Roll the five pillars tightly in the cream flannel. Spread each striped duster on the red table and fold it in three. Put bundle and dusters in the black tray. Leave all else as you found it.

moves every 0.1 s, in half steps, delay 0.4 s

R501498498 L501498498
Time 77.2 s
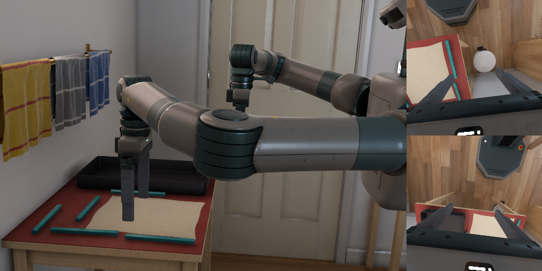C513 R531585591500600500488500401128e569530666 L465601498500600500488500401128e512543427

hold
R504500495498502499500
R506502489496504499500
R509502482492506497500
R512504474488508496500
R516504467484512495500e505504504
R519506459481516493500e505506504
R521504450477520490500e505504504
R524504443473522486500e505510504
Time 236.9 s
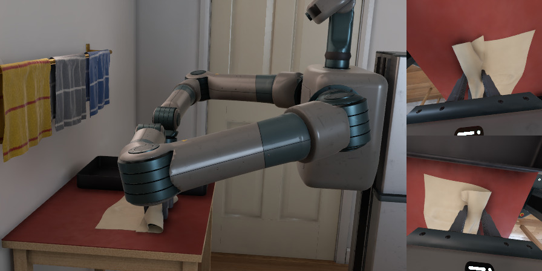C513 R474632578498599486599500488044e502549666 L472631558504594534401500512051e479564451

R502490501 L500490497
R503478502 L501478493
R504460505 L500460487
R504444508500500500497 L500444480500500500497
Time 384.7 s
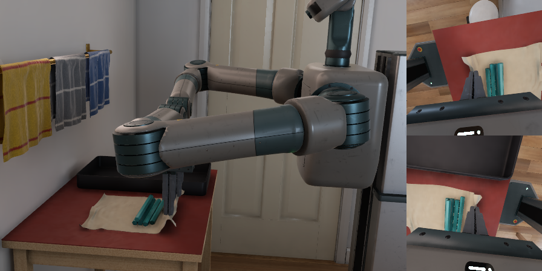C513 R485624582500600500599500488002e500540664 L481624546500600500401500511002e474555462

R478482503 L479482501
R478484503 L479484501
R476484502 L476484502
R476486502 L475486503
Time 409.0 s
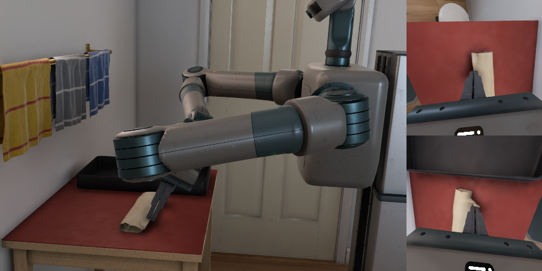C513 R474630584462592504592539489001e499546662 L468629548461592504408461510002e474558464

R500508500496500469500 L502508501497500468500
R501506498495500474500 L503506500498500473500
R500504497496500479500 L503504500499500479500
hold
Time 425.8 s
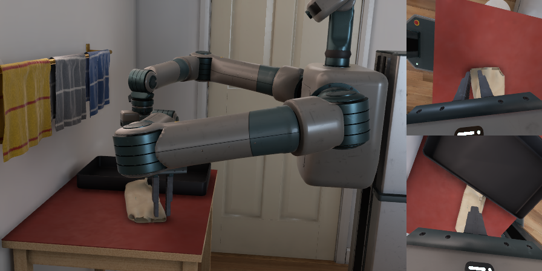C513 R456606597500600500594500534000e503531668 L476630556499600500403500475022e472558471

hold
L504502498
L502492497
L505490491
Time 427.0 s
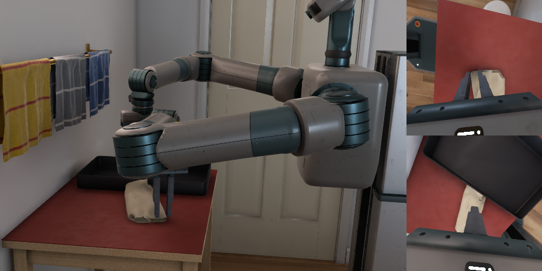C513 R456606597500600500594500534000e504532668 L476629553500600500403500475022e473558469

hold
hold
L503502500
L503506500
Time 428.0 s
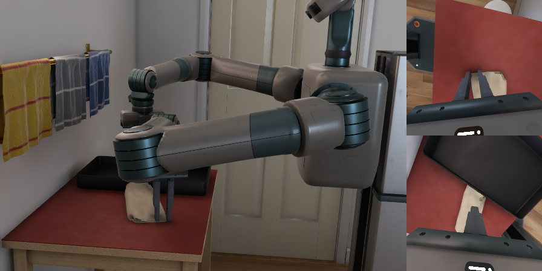C513 R456606597500600500594500534000e503532668 L477632553500600500403500475022e473560468

L503500500
hold
hold
L501500498
L501502498
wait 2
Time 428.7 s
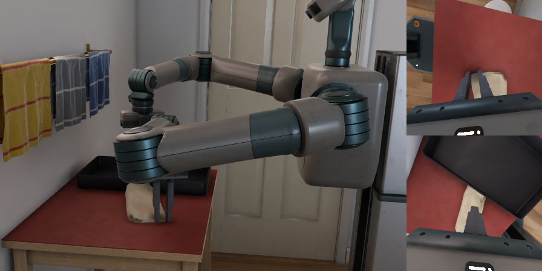C513 R456606597500600500594500534000e503532668 L477633553500600500403500475022e473560468

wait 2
L501502498500500500494
hold
L500502500
hold
L501502498500500500496
L500502497
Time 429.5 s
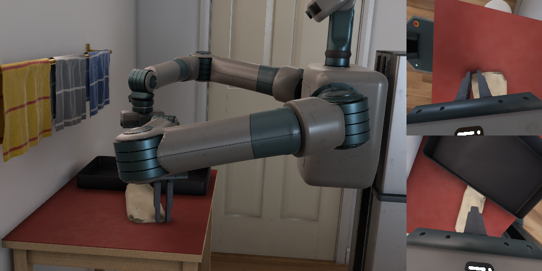C513 R456606597500600500594500534000e503532668 L476633553500600500403500475017e473560468

hold
hold
L501502498498500499496
L498504499
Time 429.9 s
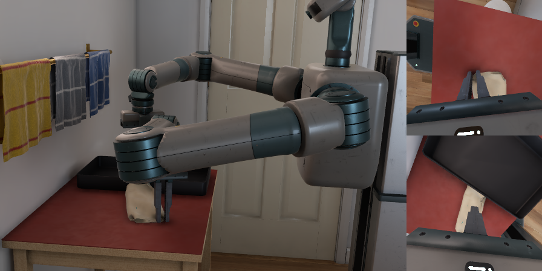C513 R456606597500600500594500534000e503532668 L476633553499600500403500475013e473560468

hold
L500502497500500500500
L500502497500500500495
hold
L500504497
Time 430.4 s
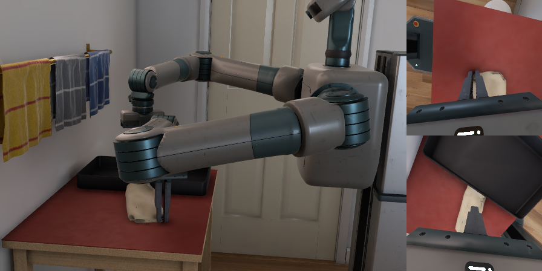C513 R456606597500600500594500534000e503532668 L476633553500600500403500475009e473560469

hold
hold
L500502497
hold
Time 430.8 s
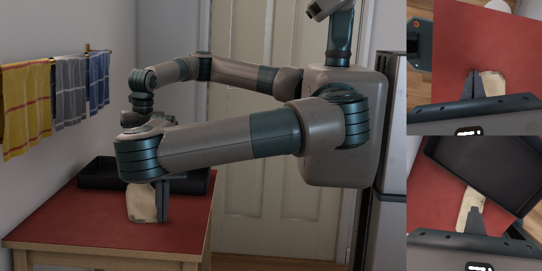C513 R456606597500600500594500534000e503532668 L476633553500600500403500475003e473560468

hold
L504500495
L507496491500502500500
L511494483500504500500
L513494477500506500500
L515494471500506500500
L516496469
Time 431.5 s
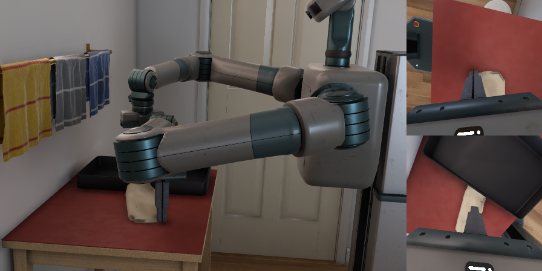C513 R456606597500600500594500534000e503532668 L476633553500600500403500475003e473560468

L516498469500504500500
L518498471500506500500
L516498469
L518498471500506500500
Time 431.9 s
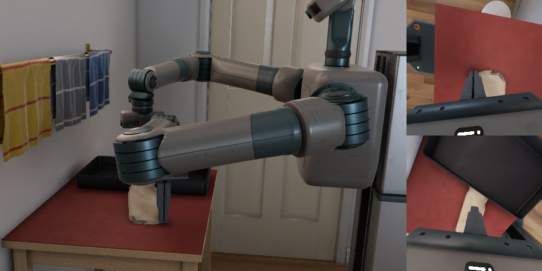C513 R456606597500600500594500534000e503532668 L477632550500600500402500478003e474560465

L515500471
L516500472500506500500
L515500471
L516498469498506499500
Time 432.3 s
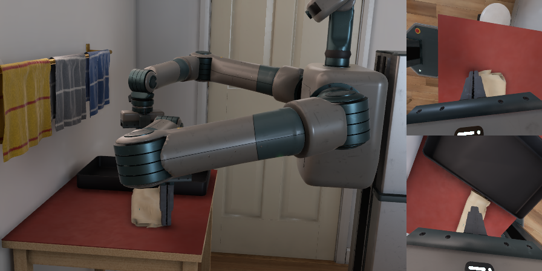C513 R456606597500600500594500534000e503532668 L480632545500600501402500481003e475560460

L516498469
L518498471500506500500
L514498475
L510498480
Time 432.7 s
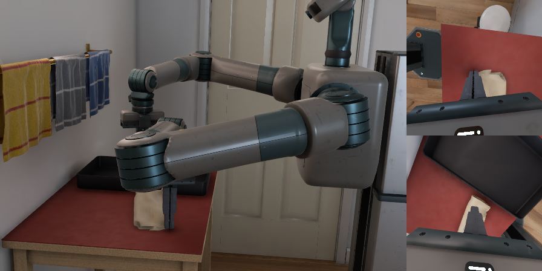C513 R456606597500600500594500534000e503532668 L482632540500600501401500484003e476560455

hold
hold
hold
hold
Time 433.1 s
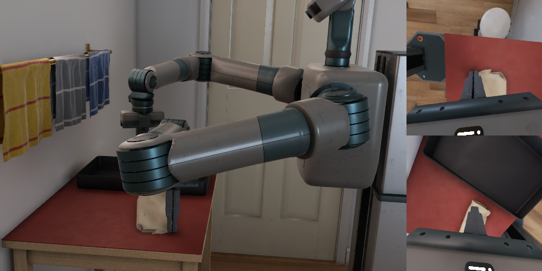C513 R456606597500600500594500534000e503532668 L485632535500600501401500487003e478560450

R505502496 L503500500497500500504
R511504493500502500507
R519508489500504500500
R523512487500506500505 L503498500500500500505
R527514485500508500500 L506498499
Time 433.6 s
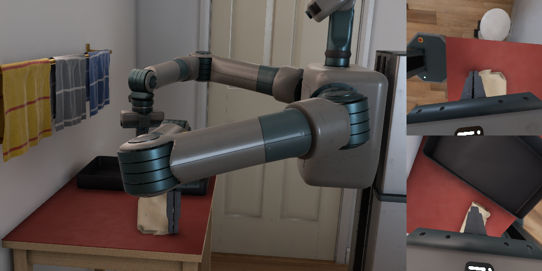C513 R456606597500600500594500534000e503532668 L485632534500600501401500487003e479560449

R527516485500508500500 L506498499502500501503
R528514484500508500500 L507498501
R526514482500506500505 L504498501500500500504
R526514482500506500500 L506498502
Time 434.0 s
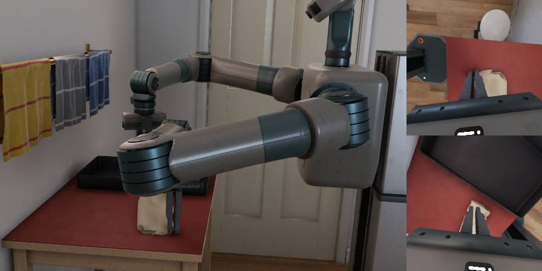C513 R458608596500600500595500532008e503532668 L485632534500600500401500487007e478559450

R526514482500508500500 L504498501500500500503
R525516484500508500500 L506498499
R527516485500508500505 L506498499
R527516485500506500500 L506490499
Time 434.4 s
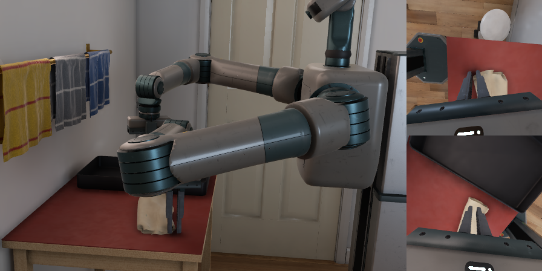C513 R462611593500600500596500528013e503534668 L486632534500600500401500487013e478560450

R528514484500506500503 L503480500
R528514484500508500500 L502472501
R526514482500508500500 L502468501500500500503
R526516482500508500500 L499470507
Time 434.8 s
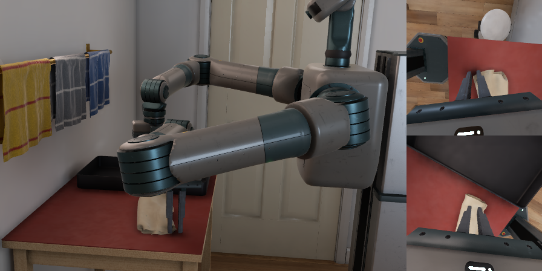C513 R466613590500600500597500524018e502535667 L486632534500600500401500487016e478560450

R525516484500506500500e493506489 L498470516500502500503
R525516484500506500500 L494468528
R526516482500506500500 L491466538
R526514482500506500500 L488474549
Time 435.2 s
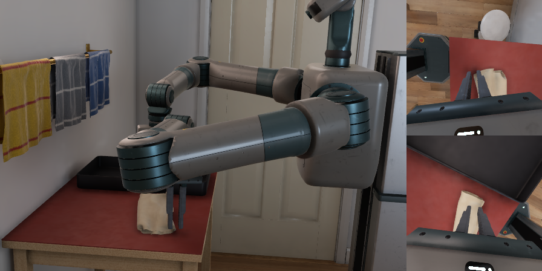C513 R471616588500600500598500519021e502537666 L486628534500600500401500487019e478558450

R525514484500506500500 L487486553
R523512487 L489494547
R517510491500504500500 L492498537500500500500
L496500522
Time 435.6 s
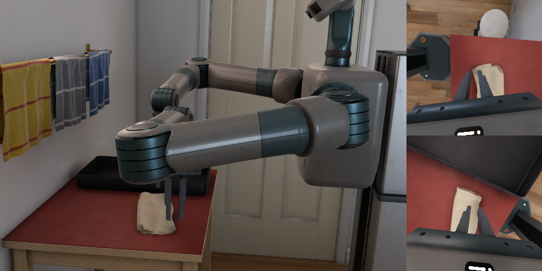C513 R475619584500600500599500515021e500538664 L485623539500600500401500488022e475554456

R506502495 L499500512
hold
hold
hold
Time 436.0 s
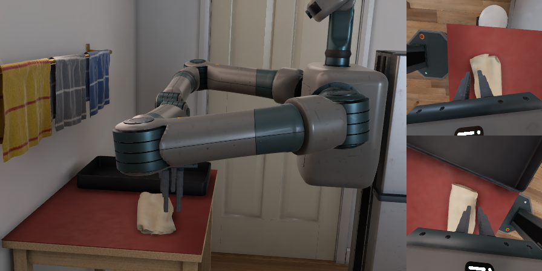C513 R478621583500600500599500513021e500539663 L483622546500600500401500488022e474554462

hold
R502500504498500499503 L504500505
R502504507496500499506 L503504512503500500504
R503510512493500499500 L504506524504500501500e497504510
